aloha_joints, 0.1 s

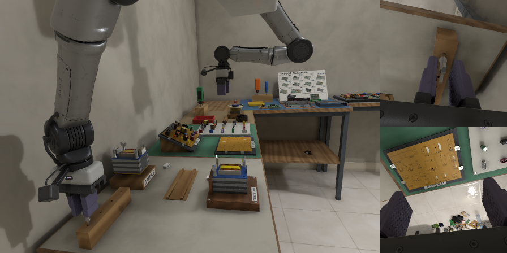R joints -42 9 1 139 7 -97 6, 143 -260 253, 0 0 -100, 1 -100 0, 94. L joints 30 61 -86 74 69 -36 -61, 325 503 91, 0 0 -100, 99 10 0, 18. Torso joints 656. Base. Camera -59 857 379, 32 -92 -25, -95 -31 -7
[0.524, 1.065, -1.506, 1.296, 1.209, -0.626, -1.068, 0.19, -0.728, 0.149, 0.014, 2.429, 0.121, -1.692, 0.099, 1.00, 0.656, 0.000, 0.000, 0.000]

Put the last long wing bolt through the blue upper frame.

[0.522, 1.060, -1.506, 1.289, 1.208, -0.623, -1.069, 0.19, -0.728, 0.149, 0.014, 2.429, 0.122, -1.692, 0.099, 1.00, 0.656, 0.000, 0.000, 0.000]
